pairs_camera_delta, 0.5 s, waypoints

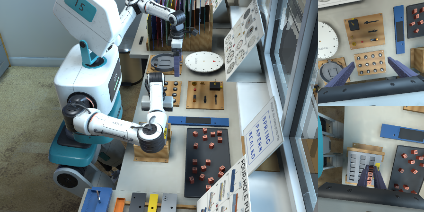R 0 100 1646, 5 78 62, 99 3 -12, 18. L 94 -197 1863, 5 78 62, -12 62 -77, 128. Base. Camera 1958, -5 -78 -62

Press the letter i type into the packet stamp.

R: position x=+0 y=+0 z=+0 rotation rx=+0.4 ry=+0.0 rz=-0.2 grip=+15 | L: position x=+0 y=-1 z=+0 | base forward=+0 left=+0 turn_left=+0.0
